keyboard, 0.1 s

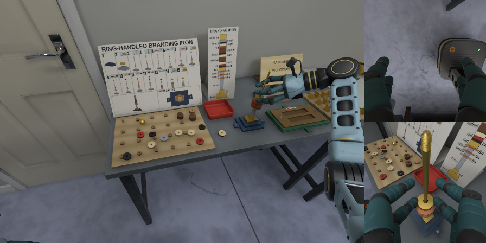R 288 358 508, -76 54 35, 42 0 91, 32, tips 19 -24 131, 19 24 131, -19 21 132, -19 -20 132. L -402 513 37, 0 100 0, 98 0 21, 112, tips 19 66 131, 19 -66 131, -19 -66 131, -19 66 131. Base. Head -12 45. Camera 1302, 0 71 71, 100 0 0

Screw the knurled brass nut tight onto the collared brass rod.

R> e10
